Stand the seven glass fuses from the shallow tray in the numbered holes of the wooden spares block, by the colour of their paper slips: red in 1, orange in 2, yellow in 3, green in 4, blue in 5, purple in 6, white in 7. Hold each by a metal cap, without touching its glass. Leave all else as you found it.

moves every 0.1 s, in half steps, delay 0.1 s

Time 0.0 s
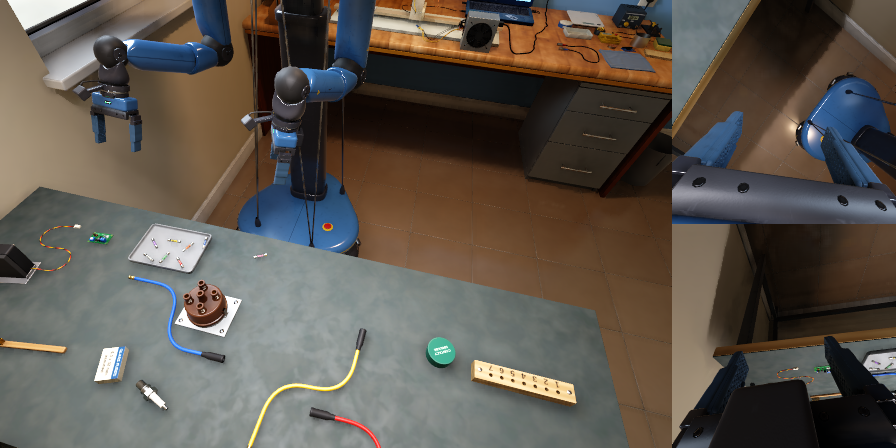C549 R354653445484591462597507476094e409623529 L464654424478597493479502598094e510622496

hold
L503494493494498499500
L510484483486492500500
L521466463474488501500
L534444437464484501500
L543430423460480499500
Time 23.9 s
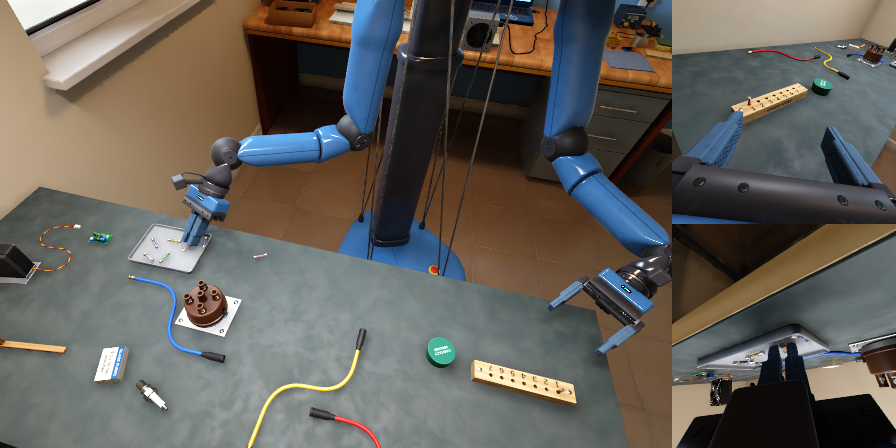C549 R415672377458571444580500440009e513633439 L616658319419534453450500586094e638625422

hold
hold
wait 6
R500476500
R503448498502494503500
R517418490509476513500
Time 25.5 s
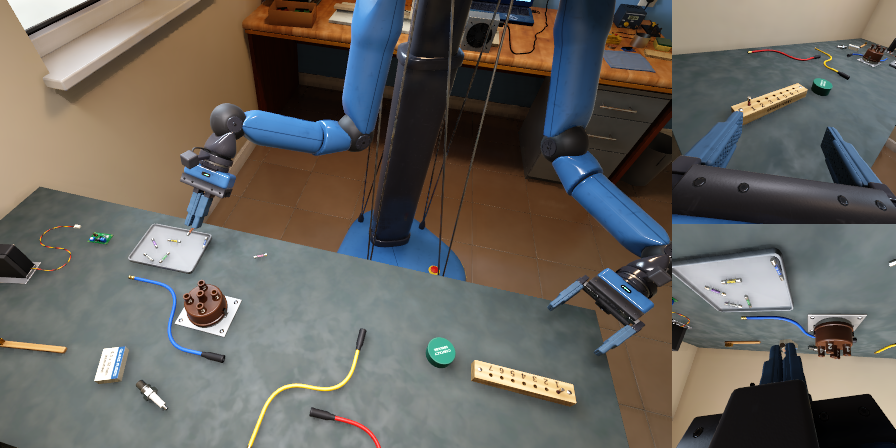C549 R427647370466572439594527479006e514633439 L616658319419534453450500586094e638625422

R600464444518430539500
R605474445517432537500
R608482445514432537500
R610486444511432539500
R611490446509434540500
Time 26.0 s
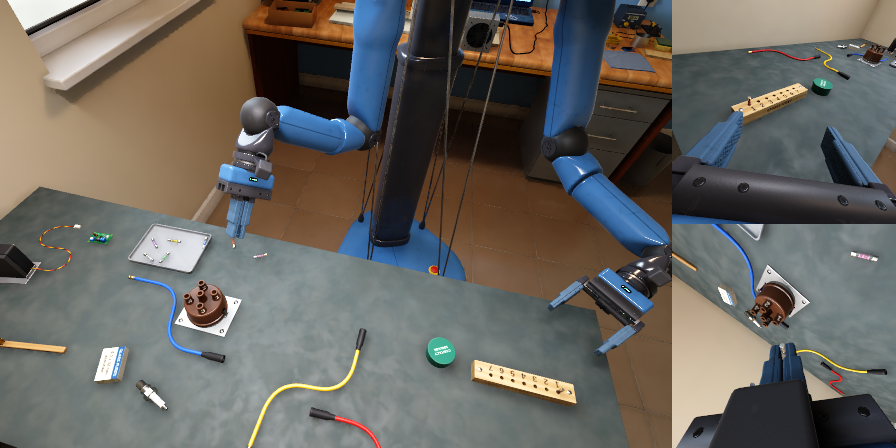C549 R454638355480573435571557542006e518633441 L616658319419534453450500586094e638625422

R615494448508434539500
R616498449505434538500
R615500451505436538500
R616502452502436538500
R618506453501436539500
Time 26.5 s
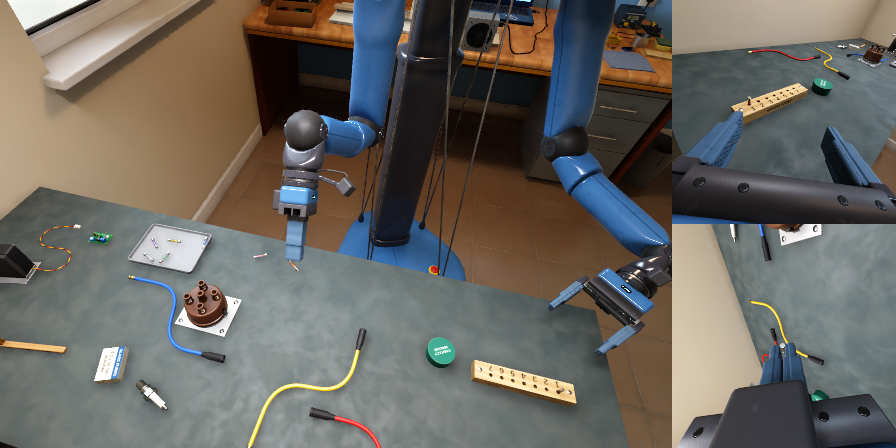C549 R485636341494573432510568572006e520633443 L616658319419534453450500586094e638625422

R620510454498436538500
R621510456497438537500
R622512458495438538500
R622514458495438538500
R623516459492438537500
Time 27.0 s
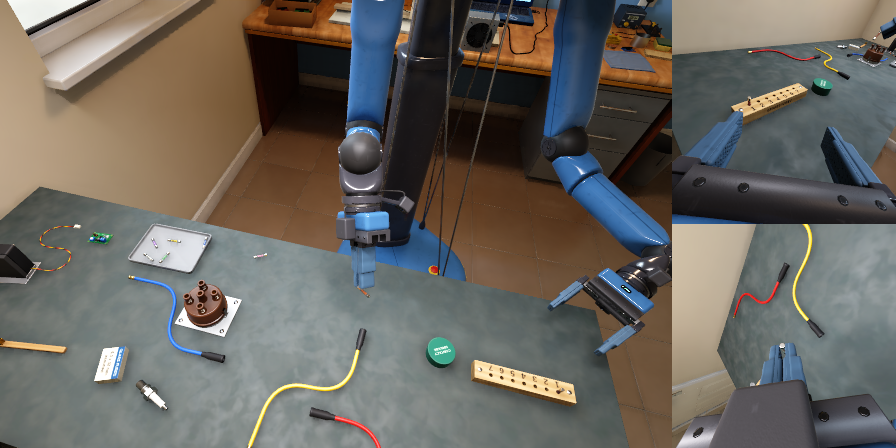C549 R518639328507572431445560558006e519633440 L616658319419534453450500586094e638625422

R621518460491438536500
R621520460490440534500
R624520461487440534500
R623524462487442534500
R621526460486444532500
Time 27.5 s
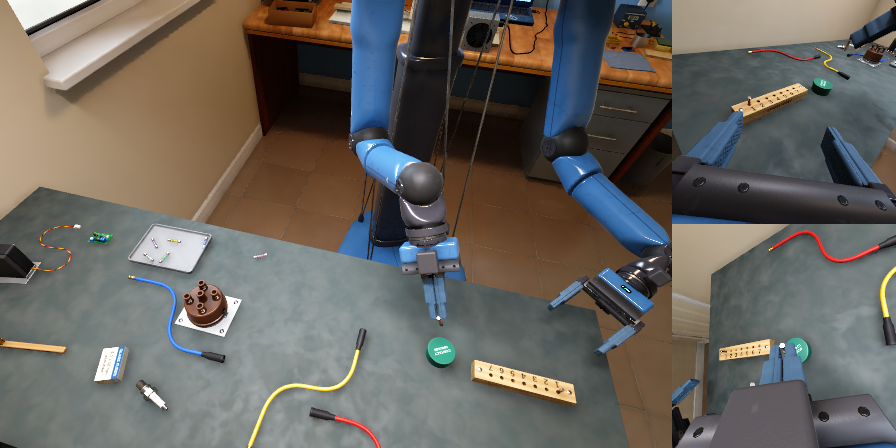C549 R551644317521571433407536510006e522632429 L616658319419534453449500586094e638625422

R622530458485444530500
R620532459485446530500
R615536458484450526500
R606540456486458522500
R588542462492476513500
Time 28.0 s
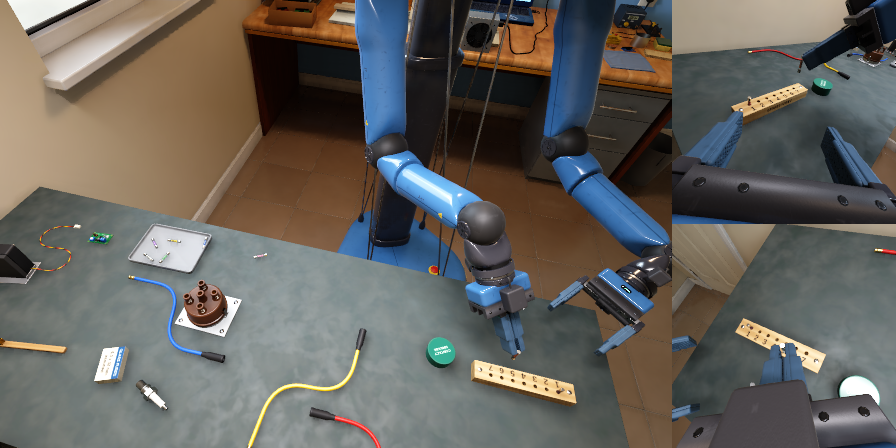C549 R583653306533571437409507459006e532628414 L616658319419534453449500586094e638625422

R567538470
R539532479
R519524489
hold
hold
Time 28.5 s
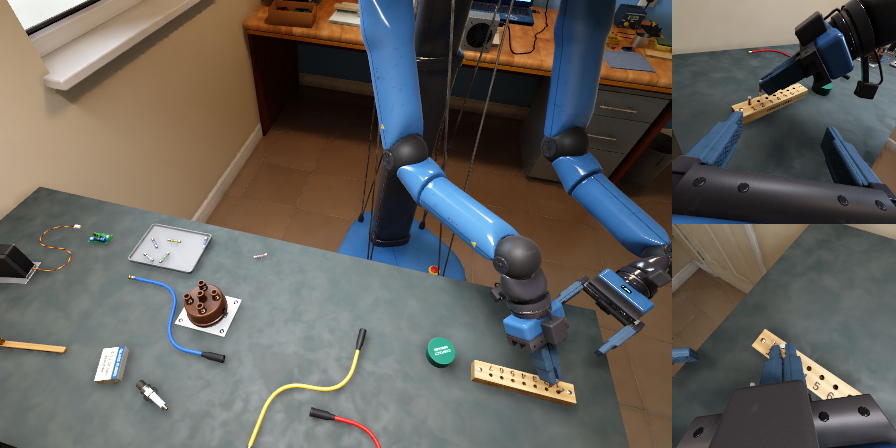C549 R599662298536571439414500450006e539622404 L616658319419534453450500586094e638625422

R500500500
hold
R500502500
R500504500
R500508500
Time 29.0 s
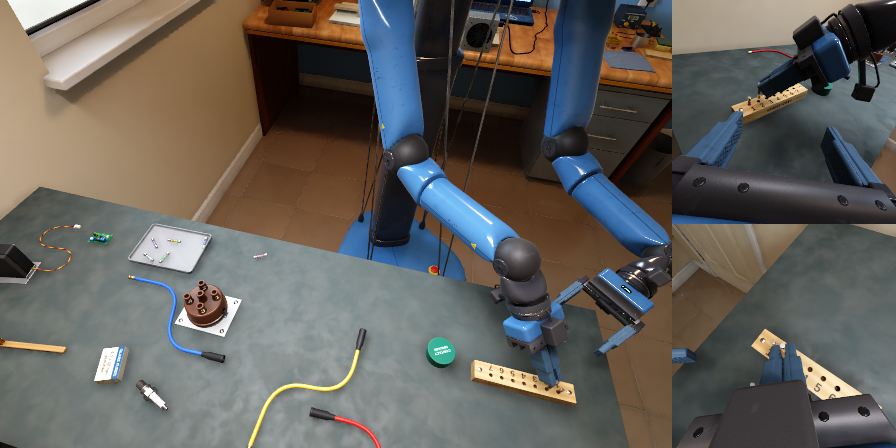C549 R599663298536570439414500450006e540622404 L616658319419534453450500586094e638625422

R500508500
R500508500
R500508500498500501500
R500506500
R500504503
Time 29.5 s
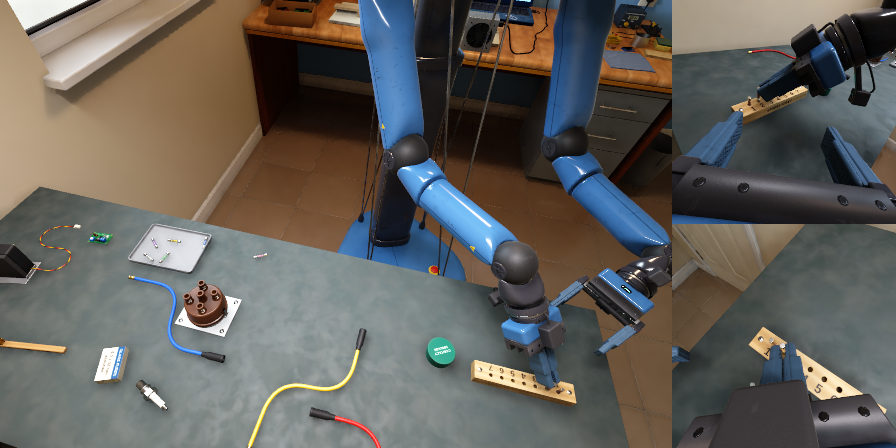C549 R599665298535570438414499450006e540622404 L616658319419534453450500586094e638625422

hold
hold
R500504500
R500508500
R500508500
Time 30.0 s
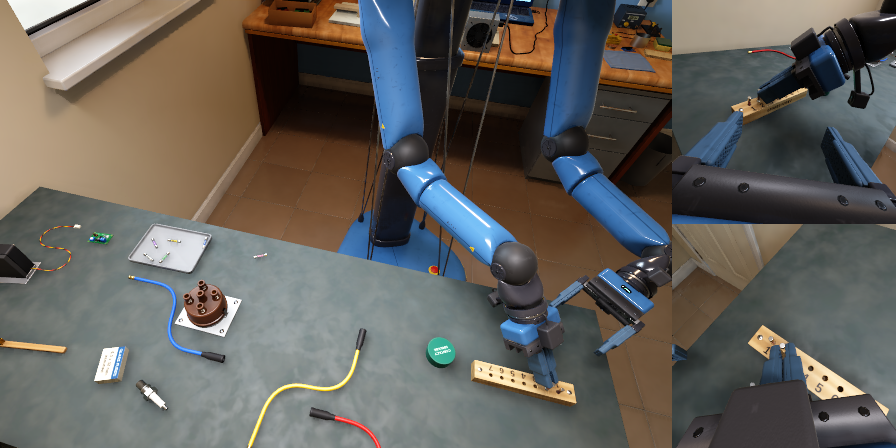C549 R599667298535570438414499450006e540622404 L616658319419534453450500586094e638625422

R500504500500500500510
hold
hold
hold
hold
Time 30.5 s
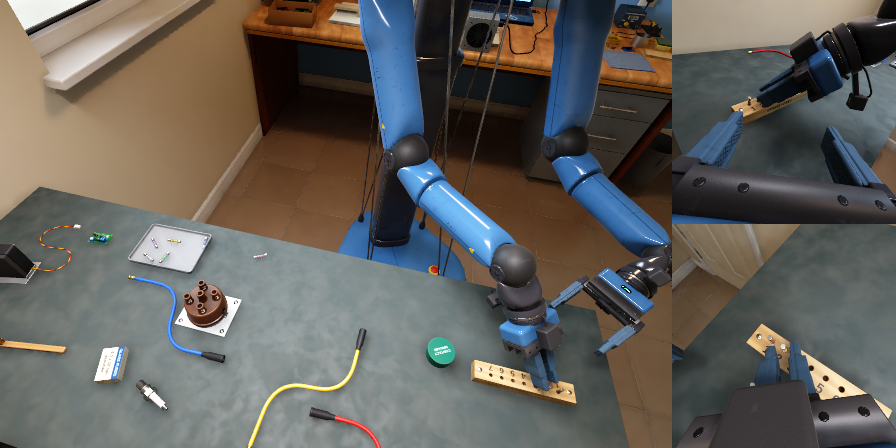C549 R599668298535570438414499450016e540622404 L616658319419534453450500586094e638625422

hold
R489482508
R473466517499500506500
R437462532495498521500
R402464545489496537500
R383472553490496541500
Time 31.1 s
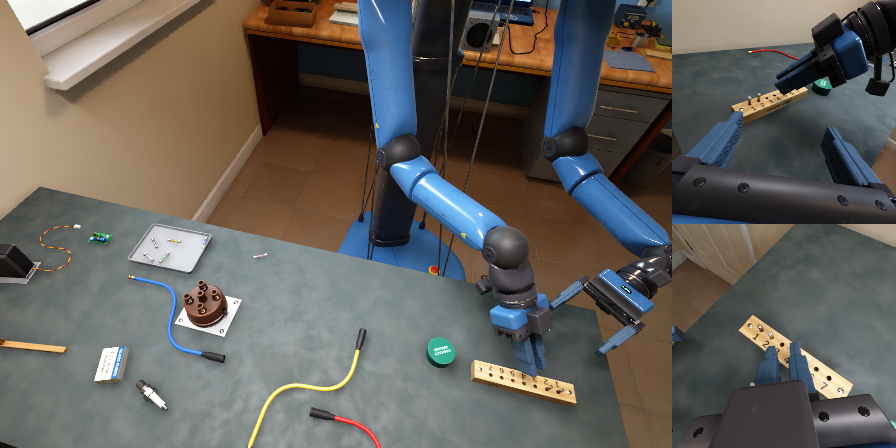C549 R589661303528572437415489449016e536625409 L616658319419534453450500586094e638625422

R377480555494496543500
R376486554497496544500
R376488554500496544500
R373490553502498545500
R373492553505498545500
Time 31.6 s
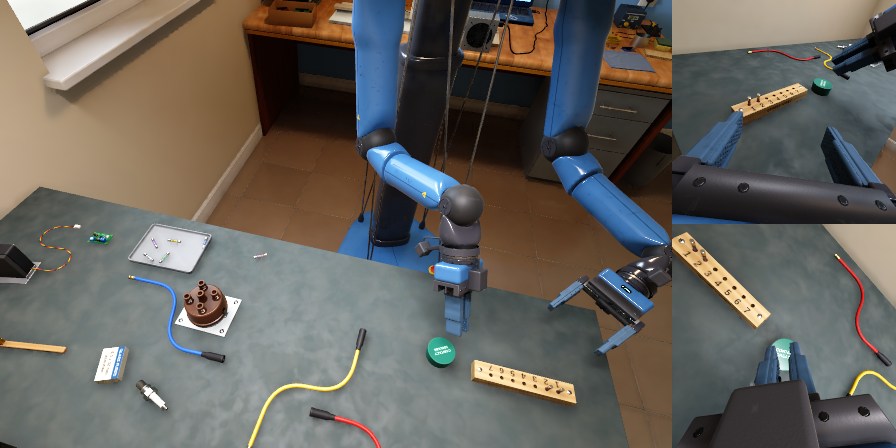C549 R555656318501576435429455446016e526631427 L616658319419534453450500586094e638625422

R373494556509496543500
R373494556512496541500
R372496554516498540500
R373496553519498540500
R375498555521498539500
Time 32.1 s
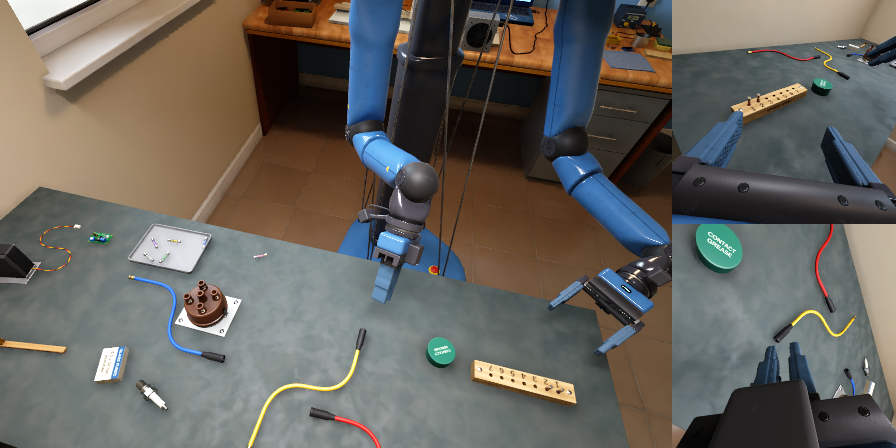C549 R520654333474578442452438438016e520633440 L616658319419534453450500586094e638625422

R373498556524498537500
R373500556526500533500
R372502554528500532500
R372502554531500530500
R373502553532500528500
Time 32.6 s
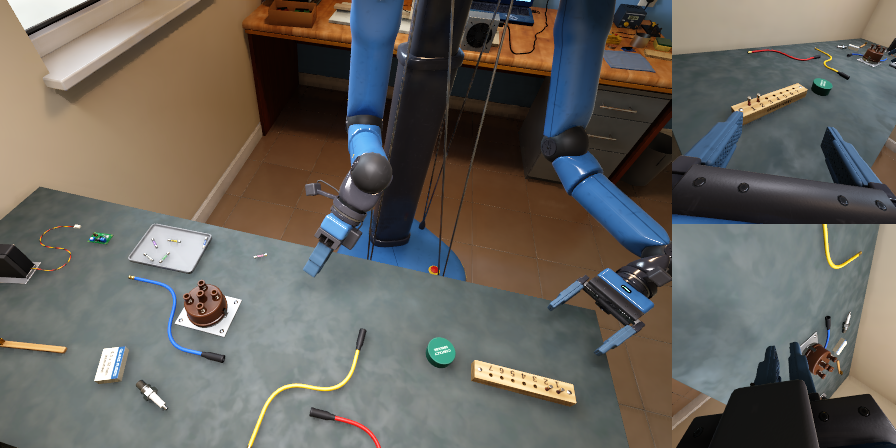C549 R486654349451577460473443423016e520633448 L616658319419534453450500586094e638625422

R373506553535500524500
R373508553535500522500
R373510553536500519500
R375512552539500517500
R375514552539502514500
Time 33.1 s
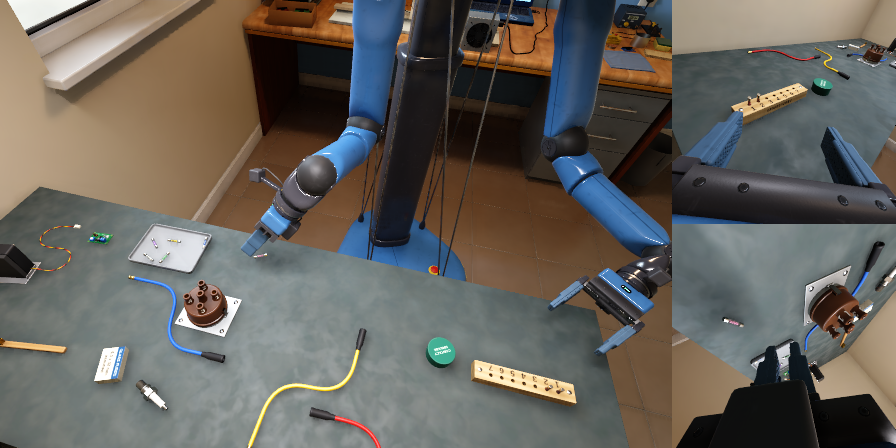C549 R451656363436575485483467407016e520633444 L616658319419534453450500586094e638625422

R377516551537502511500
R380520549536502509500
R388526546533502506500
R407528539524502503500
R432530529511502502500
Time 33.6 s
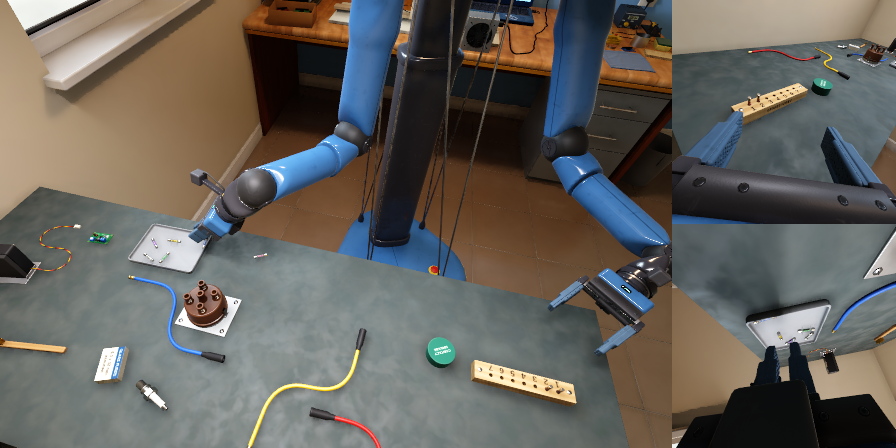C549 R420662377431572510483497402016e512632432 L616658319419534453450500586094e638625422

R458526517504500502500
R480520509
R492512503
R497504500500500500500
hold
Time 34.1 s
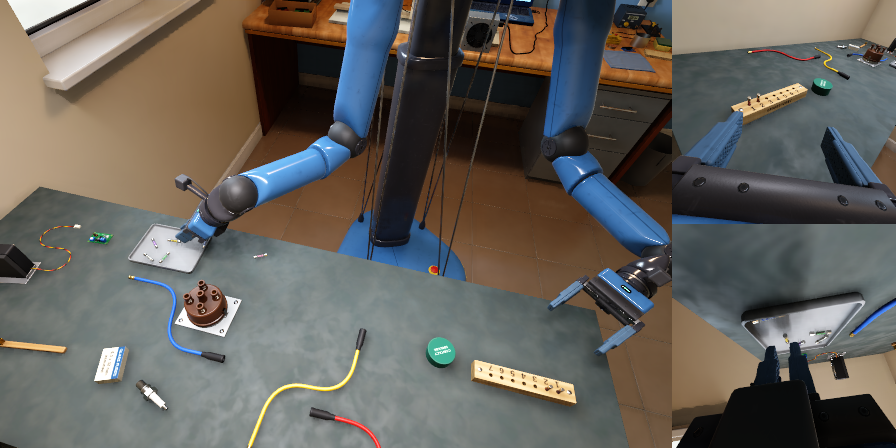C549 R412667380430571512482500402016e508631430 L616658319419534453450500586094e638625422

hold
R488504501
R474510501500502500500
R471516501
R477520502
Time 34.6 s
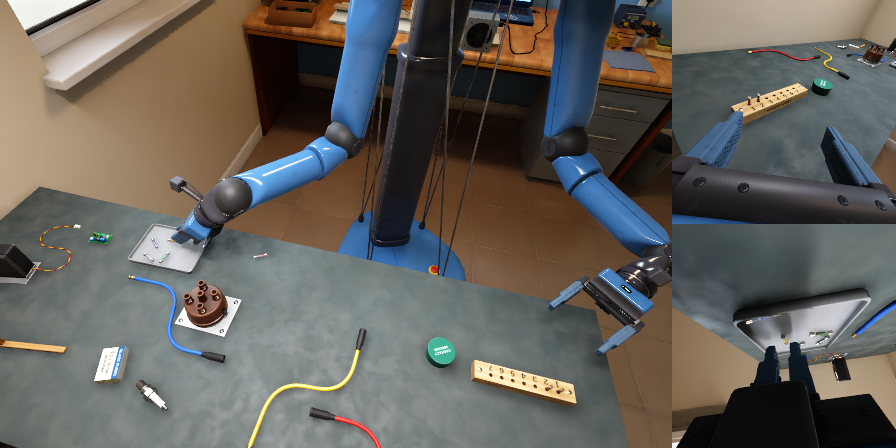C549 R408669380431571513481500402016e506631429 L616658319419534453450500586094e638625422

R487516502
R496510501
R498504501
hold
hold
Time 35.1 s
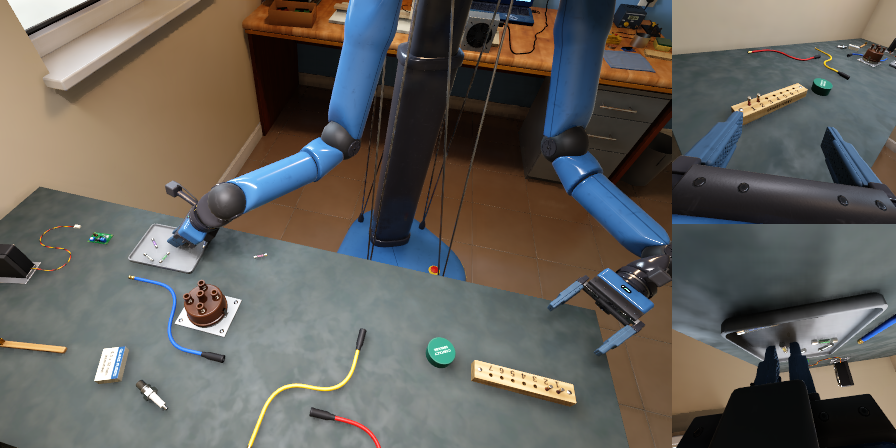C549 R405672380431571513481500402016e504630427 L616658319419534453450500586094e638625422

R500500500500500500497
hold
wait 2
R500500500500500500497
hold
R500500500500500500497
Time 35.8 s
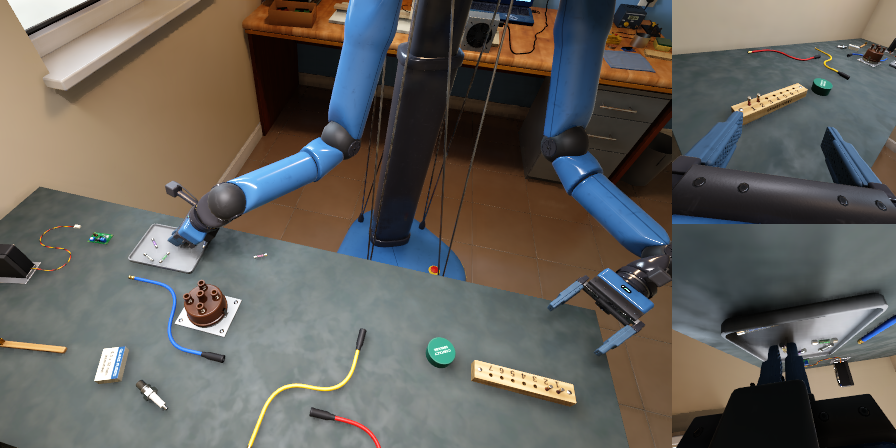C549 R405672380431571513481500402009e504630427 L616658319419534453450500586094e638625422

hold
hold
hold
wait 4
R508478497
R523458491494500499500
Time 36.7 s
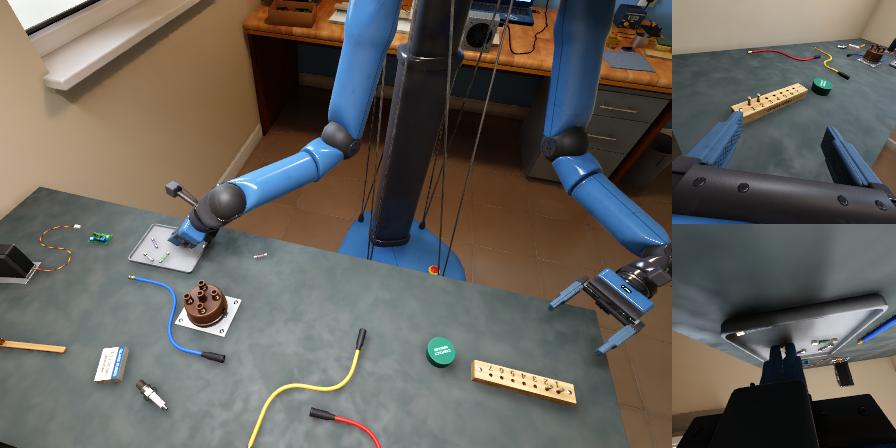C549 R405672380431571513481500402006e504630427 L616658319419534453450500586094e638625422

R560452477479500498500
R595456464462500495500
R615464455455500492500
R622472450454500491500
R623480449455500485500
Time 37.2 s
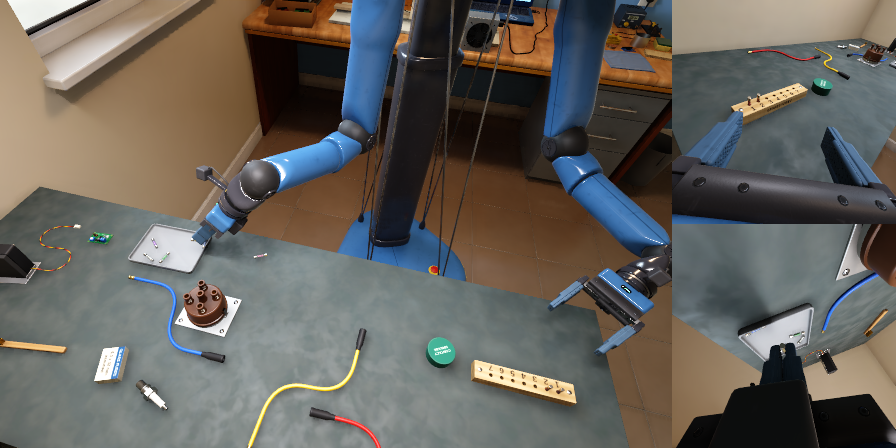C549 R428660371433574492481473406006e514632435 L616658319419534453450500586094e638625422

R622486448457500481500
R624488446459500477500
R625490445463500475500
R625494445465502471500
R628496446466502470500
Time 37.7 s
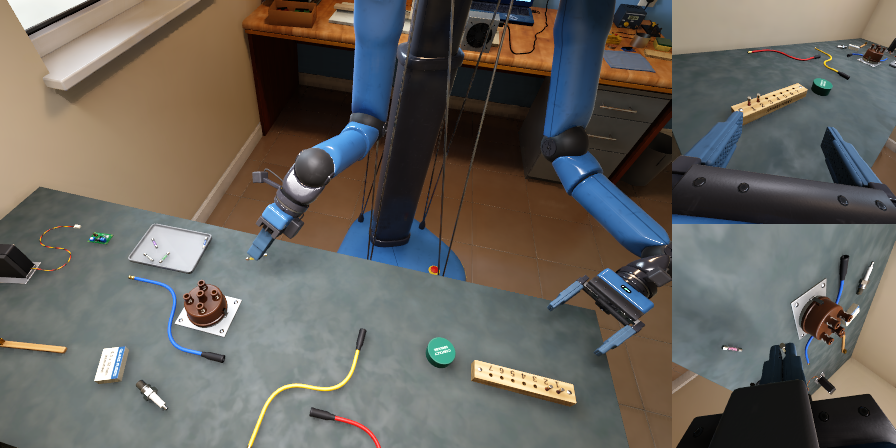C549 R462656357447577464472444422006e522632448 L616658319419534453450500586094e638625422

R628496446470502468500
R627496444471502466500
R627500444475502464500
R627502444478500462500
R629502443481500460500
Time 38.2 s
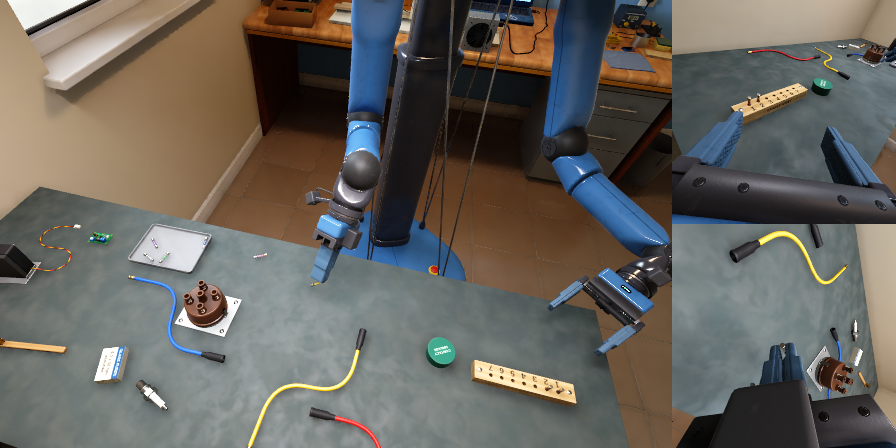C549 R497655342470577445451437439006e520632452 L616658319419534453450500586094e638625422

R629500443484502460500
R627502444488502459500
R629502443490502458500
R629502443493502459500
R628502446495502459500
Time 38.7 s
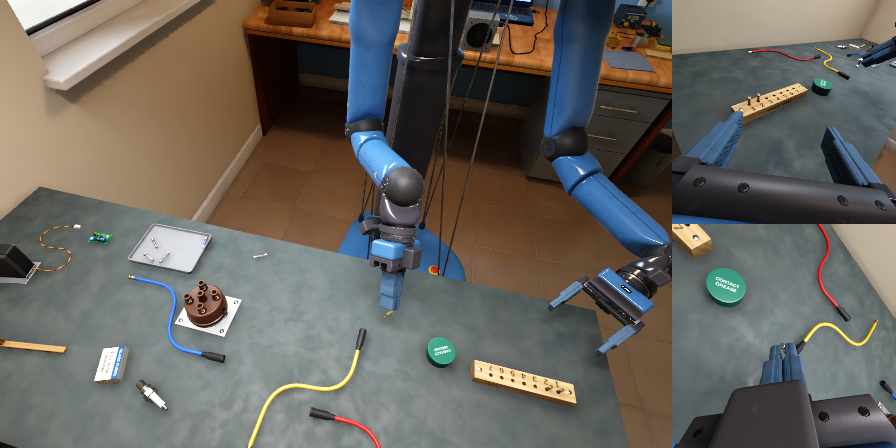C549 R531656327497576435429453448006e519633442 L616658319419534453450500586094e638625422

R628504446498502460500
R627506444501502460500
R627506444504500460500
R625506445507500461500
R622508448507502465500
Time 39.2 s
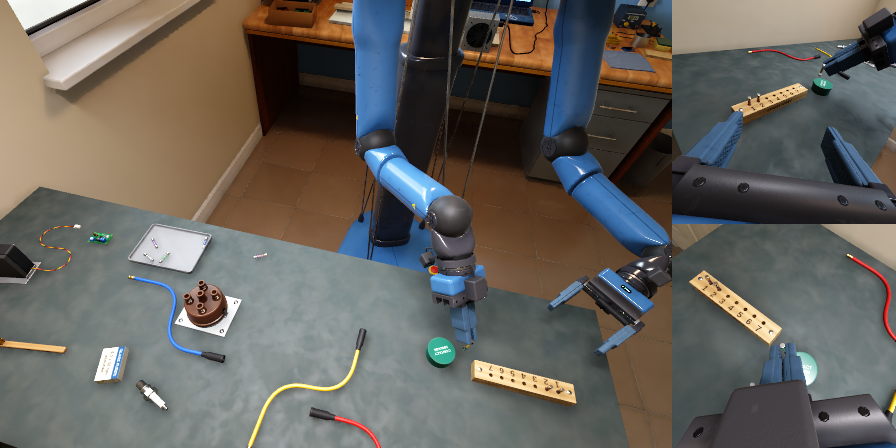C549 R566658312523573436416482449006e525631425 L616658319419534453449500586094e638625422

R615512451508502470500
R596514459506500481500
R573514468
R547514476500500497500
R524512485
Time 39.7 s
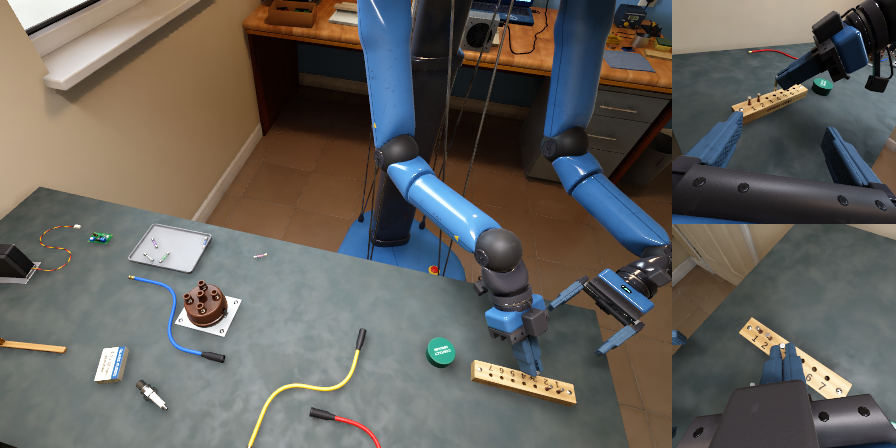C549 R592661300535571439414500450006e535625409 L616658319419534453449500586094e638625422

R508506494
R502502499
hold
hold
R500504500
R500510500
